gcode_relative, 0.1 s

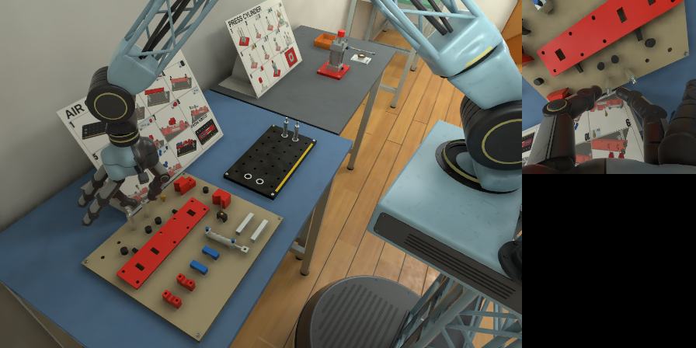R 655 401 935, 0 0 -100, 37 93 0, 23, tips 0 -24 176, 30 125 157, 0 22 178, -30 125 157. Camera 109 683 1547, 42 -60 -68, -79 -61 5

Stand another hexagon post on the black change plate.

G91 G1 X0.4 Y-0.2 Z-3.7 A0.0 B0.0 C0.0 S21.4
M100 (middle) 0.0 -2.2 0.1
